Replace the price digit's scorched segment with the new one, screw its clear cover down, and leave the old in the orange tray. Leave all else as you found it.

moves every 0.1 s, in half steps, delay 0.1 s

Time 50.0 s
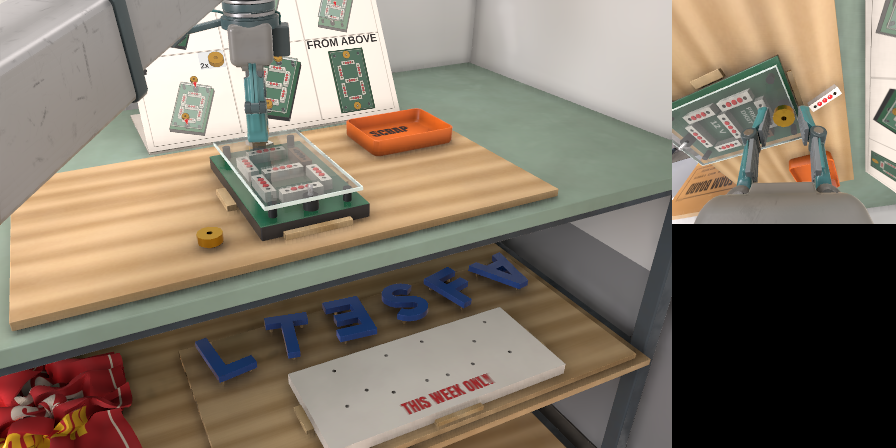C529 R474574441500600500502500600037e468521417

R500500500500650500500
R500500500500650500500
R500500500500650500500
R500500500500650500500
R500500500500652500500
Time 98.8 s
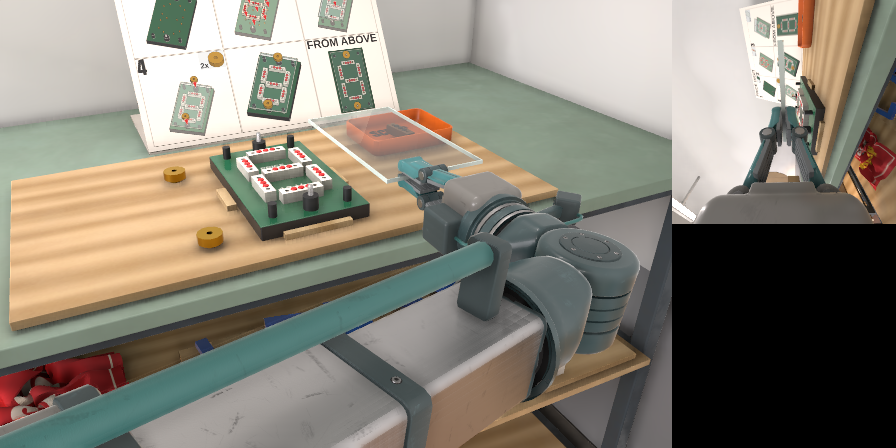C529 R517570392459500591500600500003e522567323

R372504513
R386508513
R407514510
R442518506
R472520503
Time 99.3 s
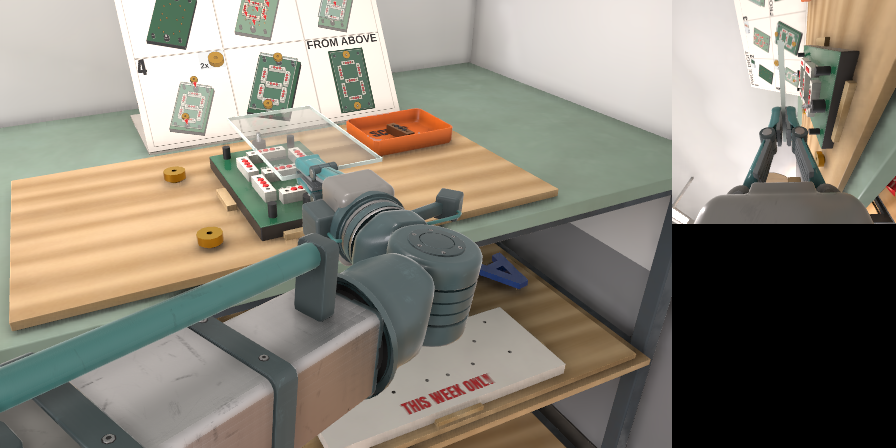C529 R491571395459500591500600500003e498568324

R493514501
hold
hold
hold
hold
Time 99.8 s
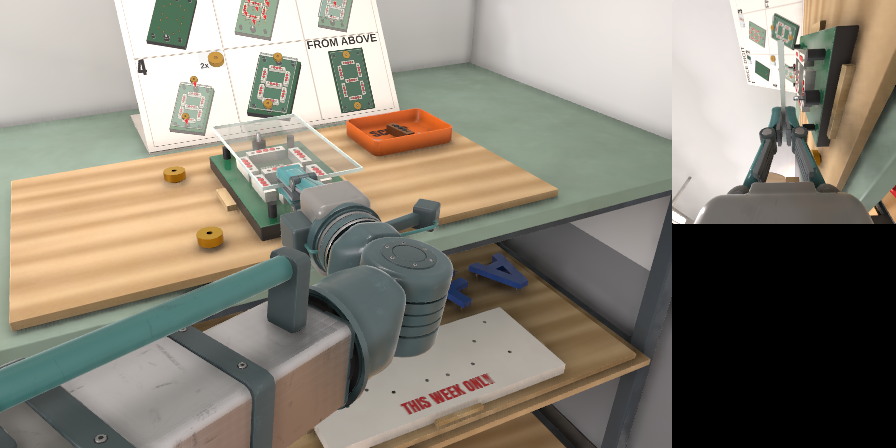C529 R488574395459500591500600500003e496570324

R500504500
R500506500
R500510500
R500512500
R500514500
R500514500
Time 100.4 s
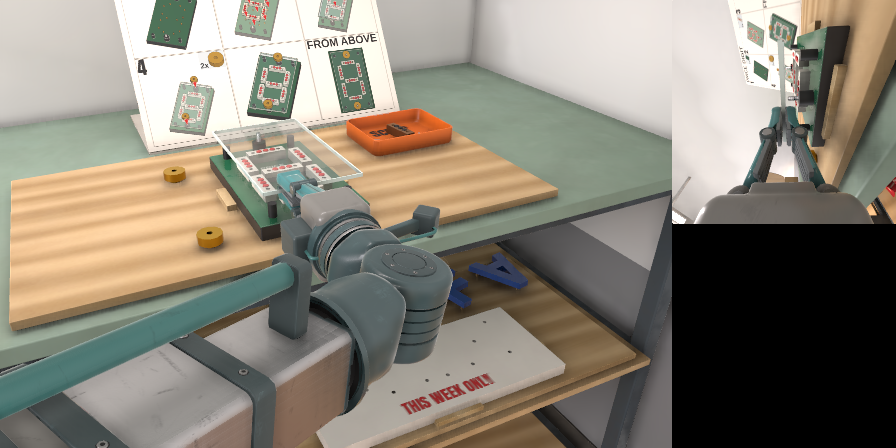C529 R488576395459500591500600500003e496571324

R500514500
R500512500
R500508500
hold
hold
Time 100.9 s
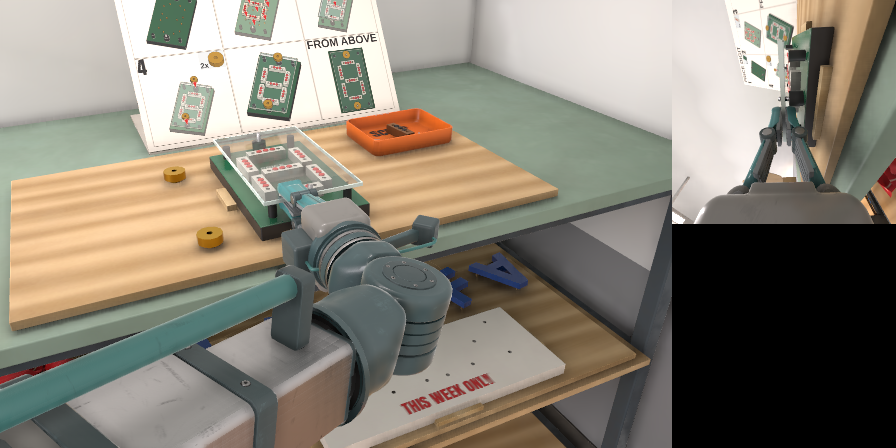C529 R488578395459500591500600500003e496573324

hold
R500500500500500500510
R500500500500500500507
hold
hold
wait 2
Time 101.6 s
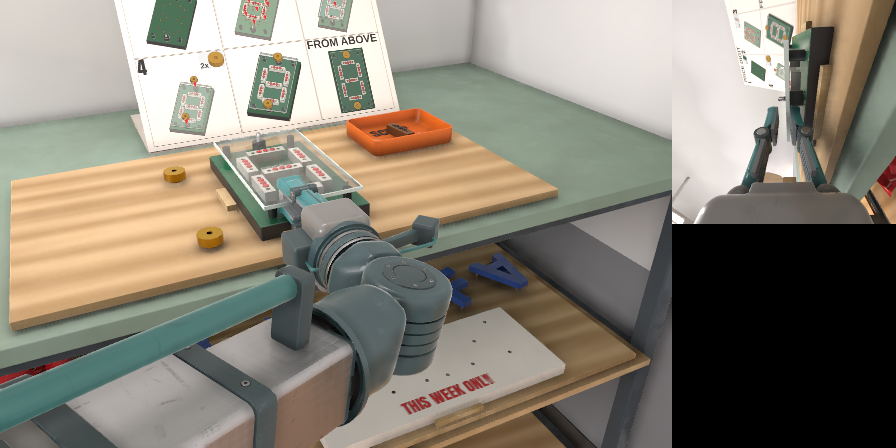C529 R488578395459500591500600500013e496573324

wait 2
R504500491
R508500482
R513498467
R518494456496500498500
R519480460484500492500
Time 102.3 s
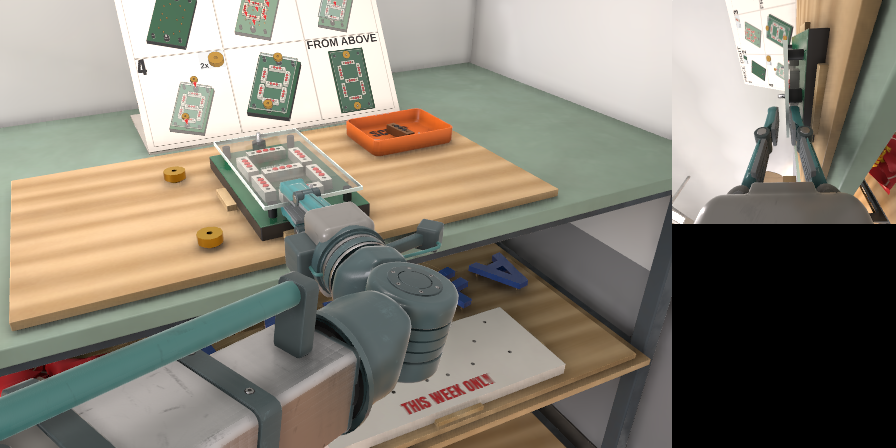C529 R489578393459500591500600500013e497573322

R510466474470500484500
R495456496459498470500
R482454514451496457530
R466462530454490443500
R452472546456482433500
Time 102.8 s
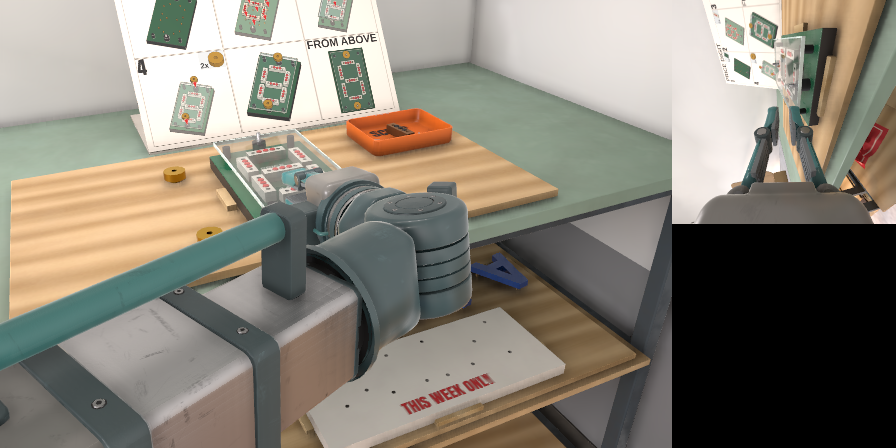C529 R490572388460526588515596478013e496556320

R441480556460472426500
R434486566461462422500
R429490571461452422500
R426492574461442422500
R422496576460432426500
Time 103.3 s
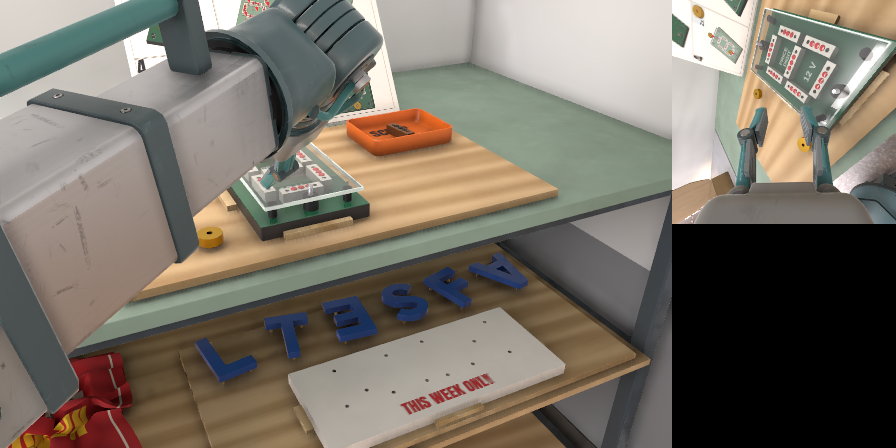C529 R477567401470570565567564462043e482531342

R419498579460422429500
R416502580460410435500
R414504581459402441500
R416508580458400452500
R421512574460402462500
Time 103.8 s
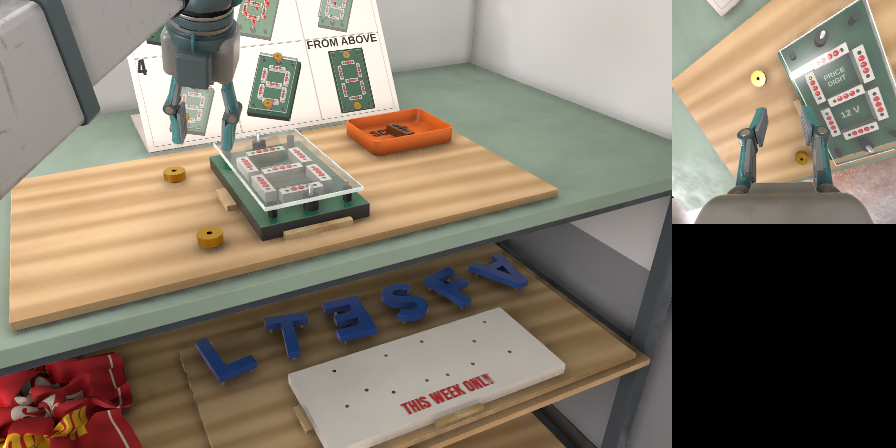C529 R459567417487596526599512505043e460518379

R440526558468416474500
R460540539479432484500
R480542519488454492500
R492536507495472497500
R497520501
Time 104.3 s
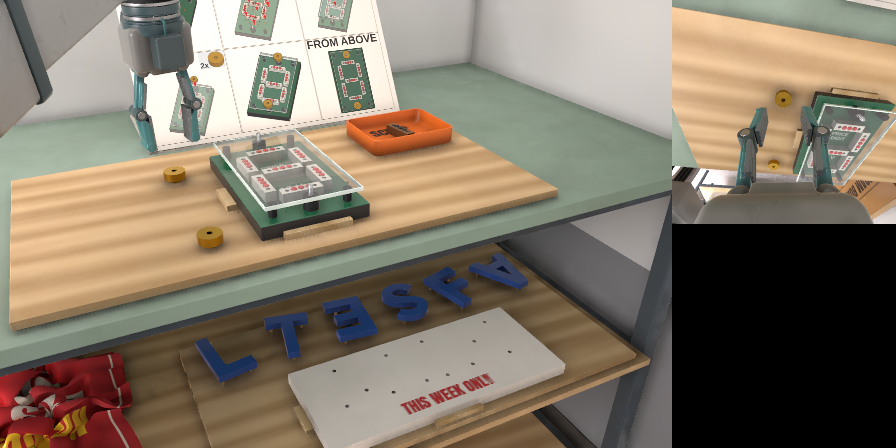C529 R447573429500600501581500559043e444521404

hold
R500502500502498501500
hold
hold
hold
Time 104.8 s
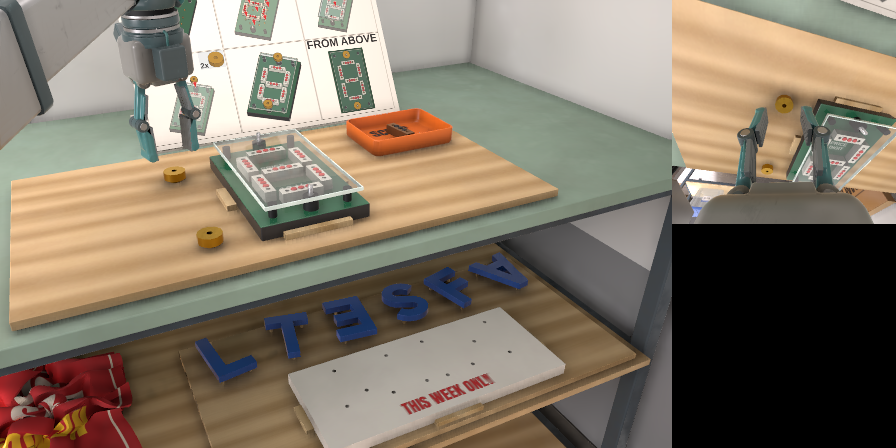C529 R447576429500600500577500564043e444523405

hold
R500506500
R500516500
R500532500
R500544500
R500542500
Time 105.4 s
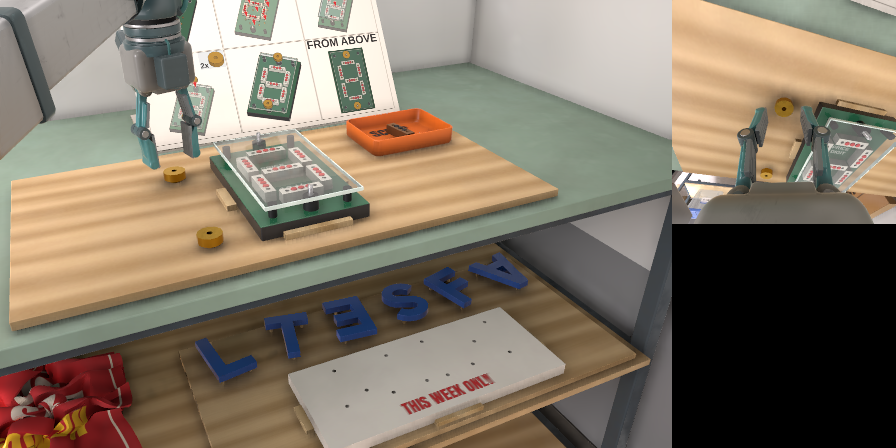C529 R447579429500600500577500564043e444525405

R500530500
R500516500
hold
hold
R500500500498500499477
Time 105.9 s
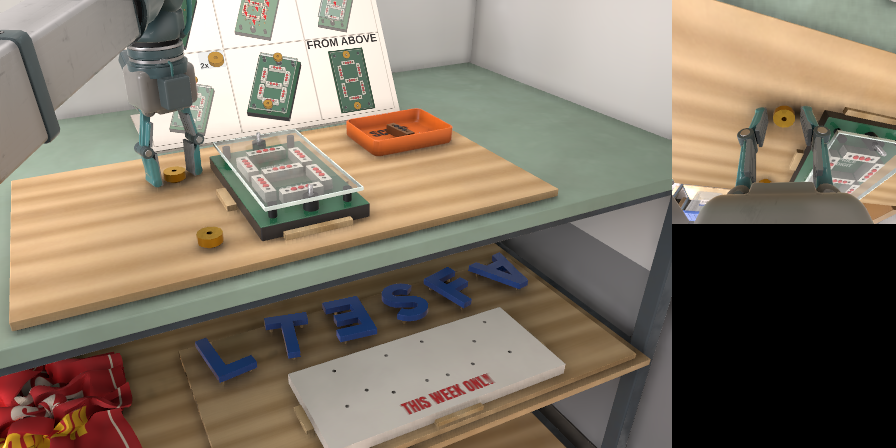C529 R447584429500600500577500564043e444530404

hold
hold
hold
hold
hold
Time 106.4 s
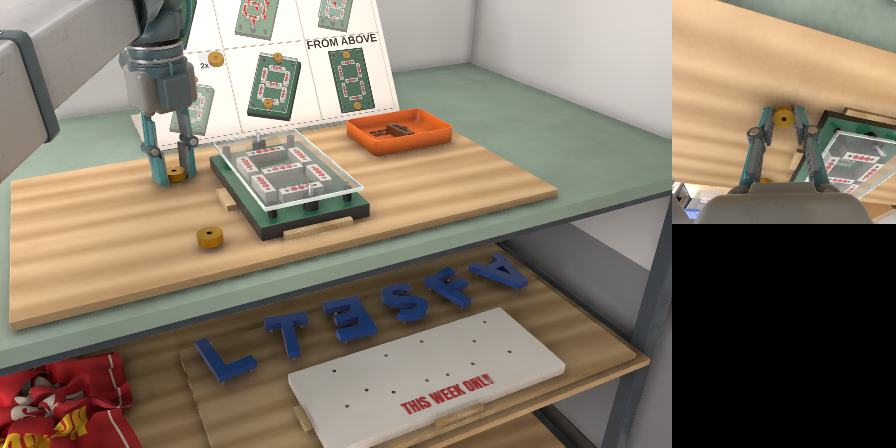C529 R447584429500600500577500564026e444530405

hold
hold
R500500500502500501490
hold
hold
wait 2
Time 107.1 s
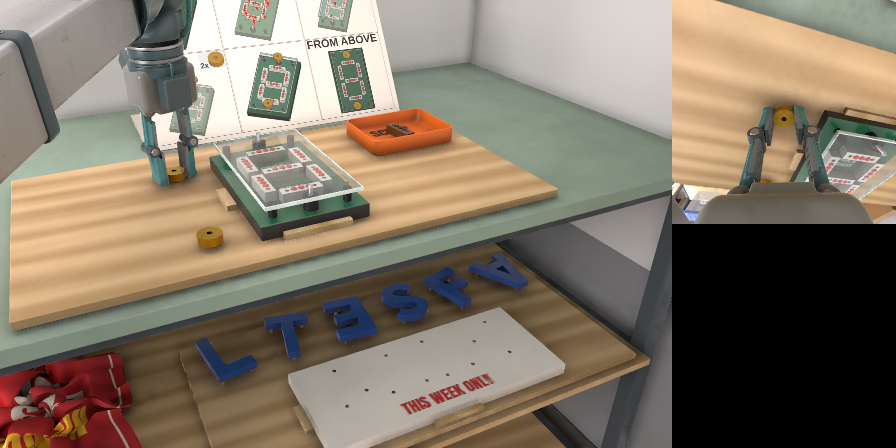C529 R447584429500600500577500564026e444530404

hold
R500490500
R502474501
R502442501500496500500
R507416503500486500500
R522412510500452500500
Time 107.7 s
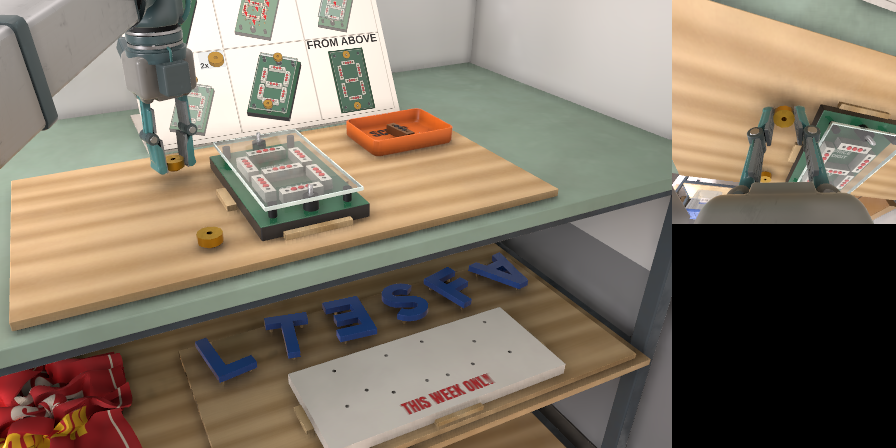C529 R447578429500600500576500565026e444527405

R541428517498412499500
R557454524498380499500
R562476529500366500500
R565488530500358500500
R565496530500356500500
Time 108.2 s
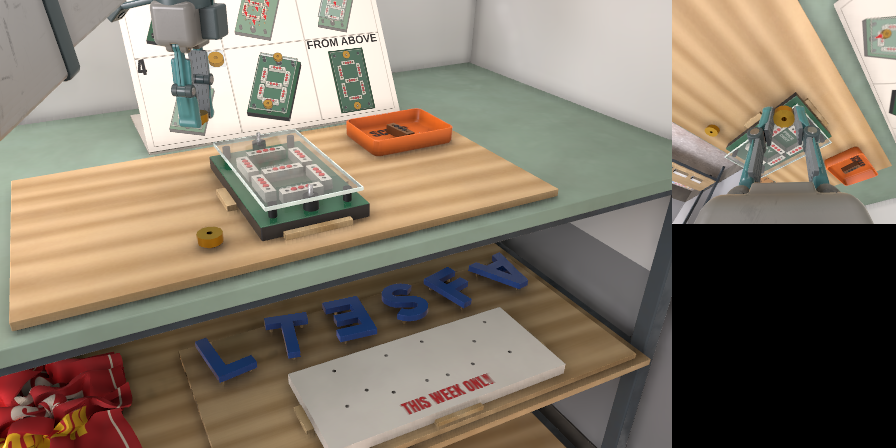C529 R457566434500600500514500599026e452514409

R565498530501356498500
R566502529500358500500
R557510524500374500500
R548520520500396500500
R529528514502434501500
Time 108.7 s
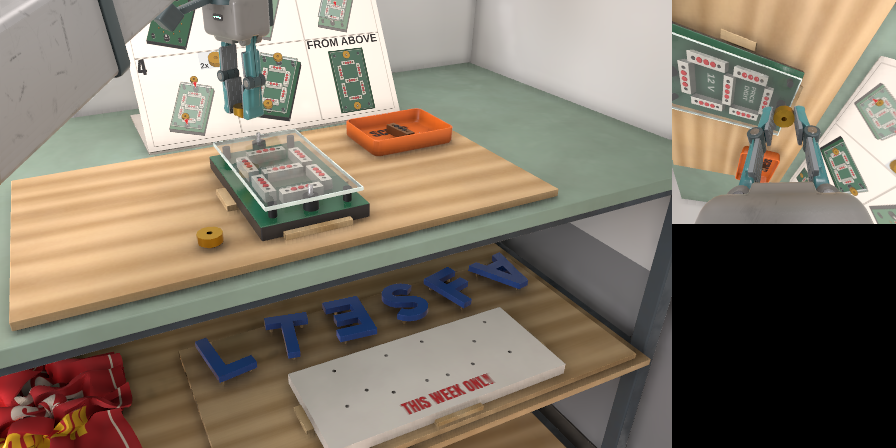C529 R471567440500600499423500564026e464514416

R515528507
R504520502
R500508500501498498500
hold
hold
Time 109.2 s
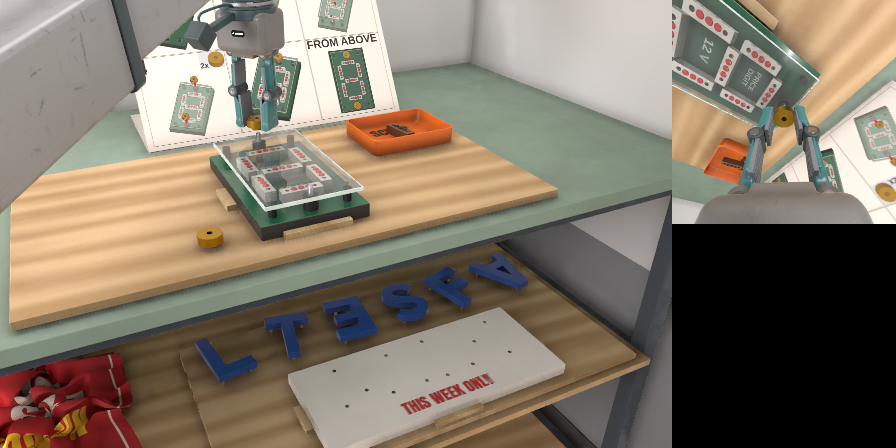C529 R473571441500600500411500546026e468518417

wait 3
R500502500
R500506500499498502500
R501510498
R503510499
R500510500500500500500
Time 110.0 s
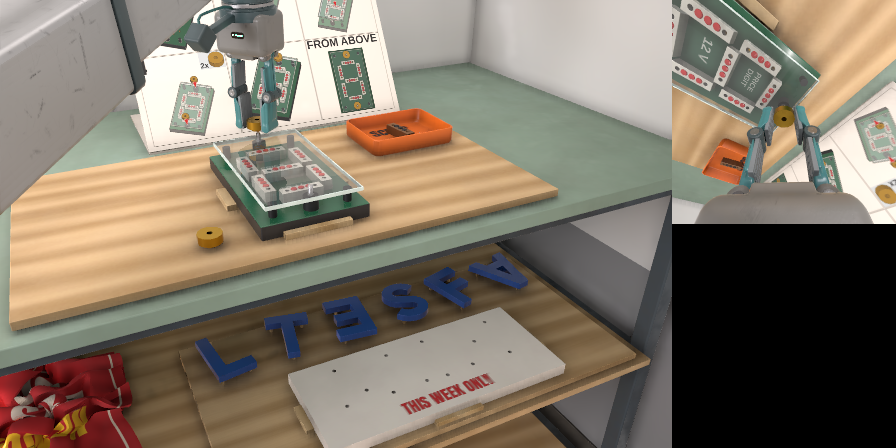C529 R473572441500600500411500545026e468519417

R500510500
R500510500
hold
hold
hold
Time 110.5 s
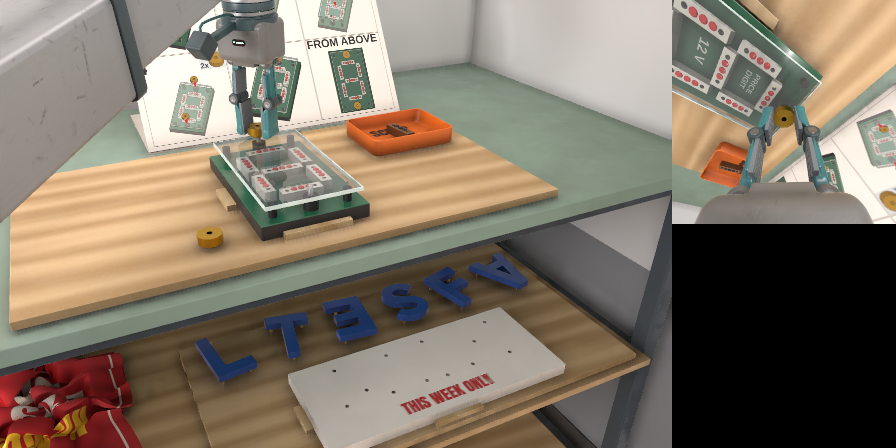C529 R474574441500600500411500546026e468521417

R500502500500548500500
R500502500500598500500
R500502500500636500500
R500502500500646500500
R500502500500650500500
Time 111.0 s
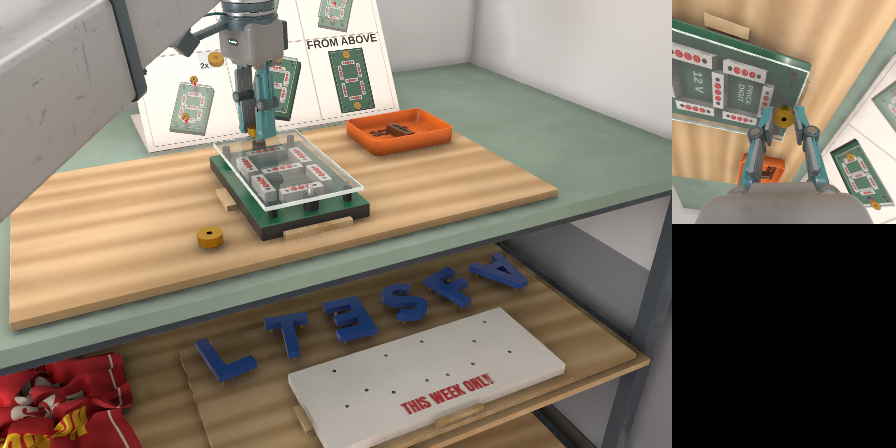C529 R473574441500600500440500580025e468521417

R500502500500650500500
R500502500500650500500
R500502500500650500500
R501502498500650500500
R501502498499652502500
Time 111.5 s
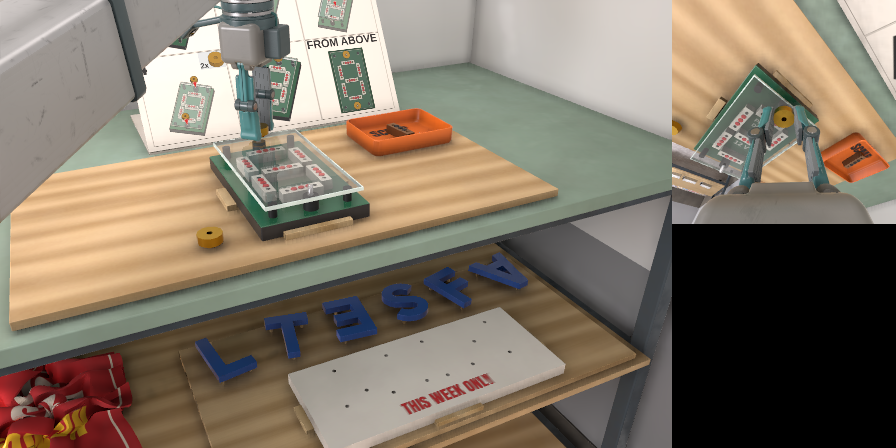C529 R473574441500600500545500589025e467521417

R501502498499652502500
R501502498499650502500
R501502498500650500500
R501502498500650500500
R501502498499650502500
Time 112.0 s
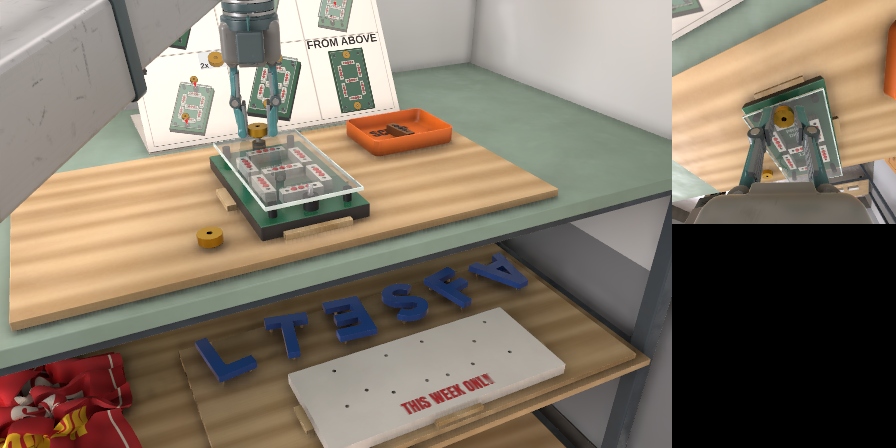C529 R474574441500600501600500498025e468521417

R501502498499650502500
R501502498499650502500
R500502500499652502500
R500502500499652502500
R500502500500650500500
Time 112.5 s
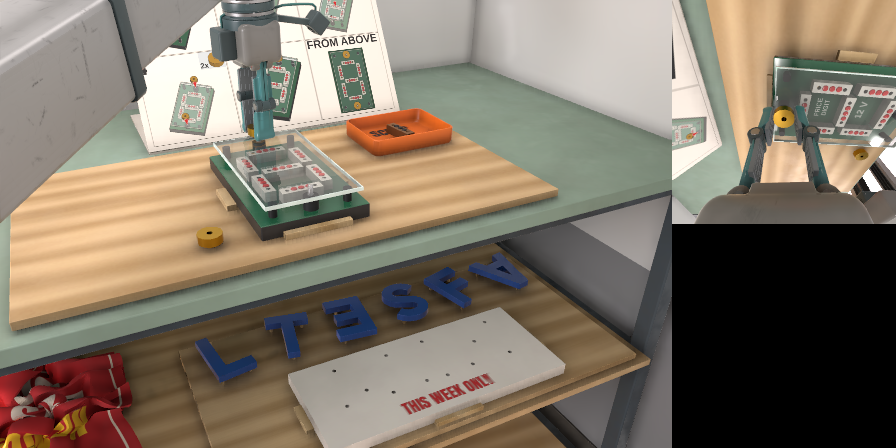C529 R474574441500600500542500409025e468521417

R500502500500650500500
R500502500500650500500
R500502500500650500500
R500502500500650500500
R500502500500650500500
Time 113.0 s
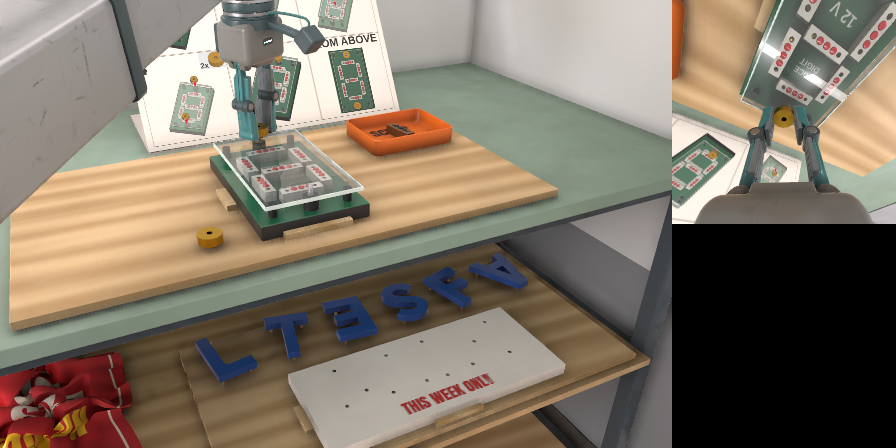C529 R474574441500600500436500423025e468521417

R500502500500644500500
R500502500500602500500
R500502500500554500500
hold
hold
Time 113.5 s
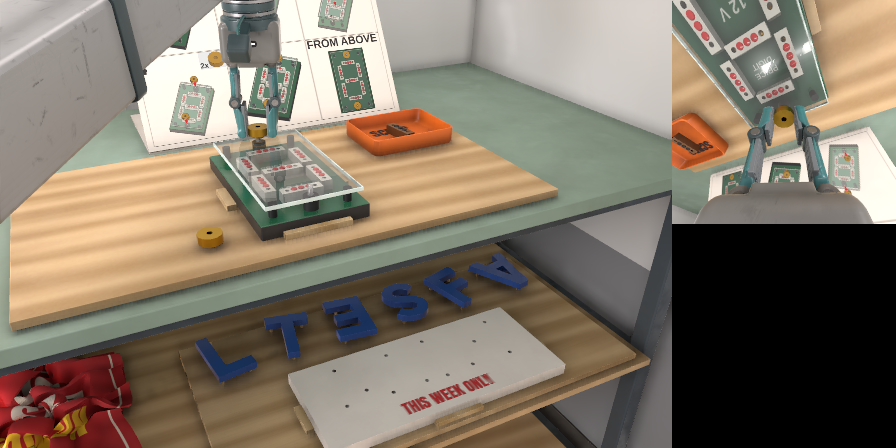C529 R474574441500600500400500500025e468521417

hold
hold
R500502500500450500512
R500502500500400500500
R500502500500362500500
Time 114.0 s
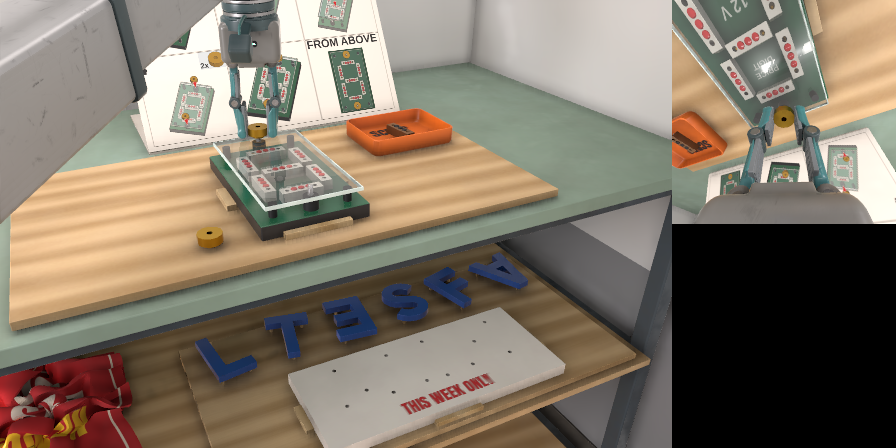C529 R474574441500600500401500488028e468521417

R500500500500352500500
R500498500500350500500
R500500500500350500500
R500500500500350500500
R500500500500350500500
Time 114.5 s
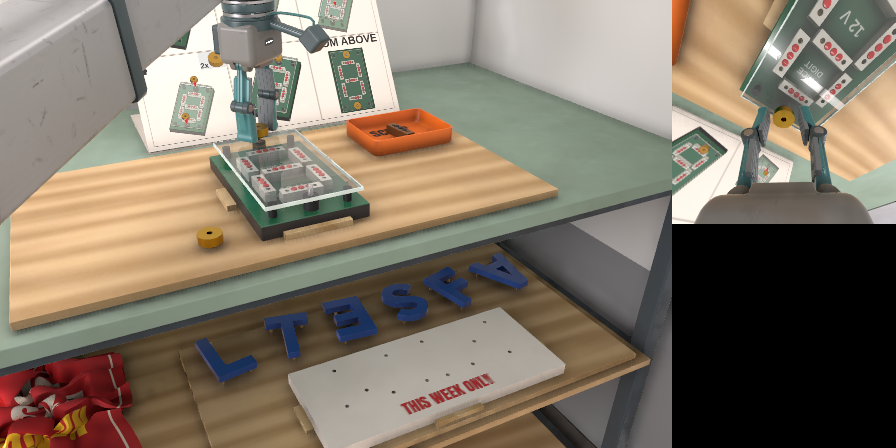C529 R474574441500600500465500406037e468521417

R500500500500350500500
R500500500500350500500
R500500500500348500500
R500500500500348500500
R500500500500350500500
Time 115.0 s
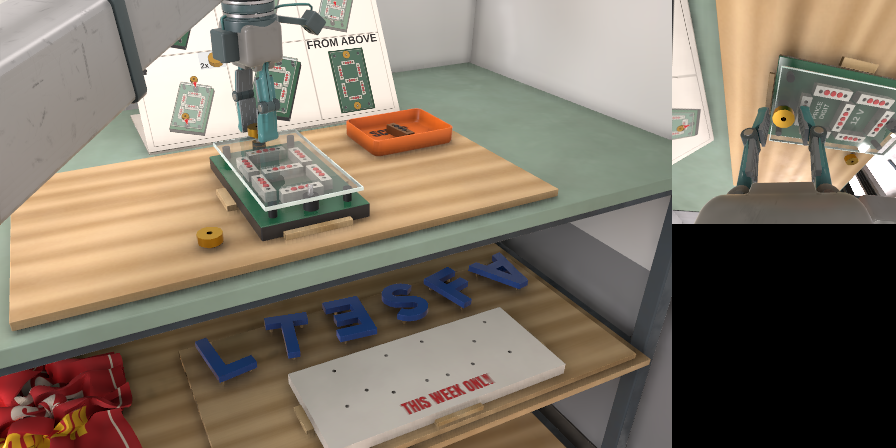C529 R474574441500600500570500428037e468521417

R500500500500350500500
R500500500500350500500
R500500500500350500500
R500500500500350500500
R500500500500350500500
